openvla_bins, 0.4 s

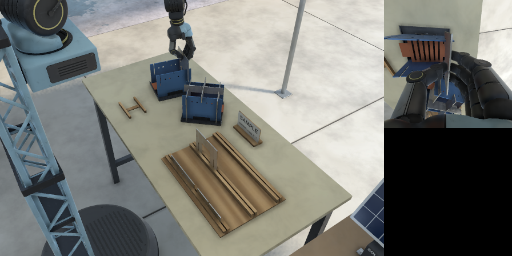R -44 -360 1745, 12 70 70, 92 -34 18, 0, tips 0 -11 175, 30 9 178, 0 9 177, -30 9 178. Camera 1940, 0 -74 -67

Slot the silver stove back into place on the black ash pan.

128 153 151 128 128 128 0 128 128 128 128 128 128 128 128 128 128 128 128
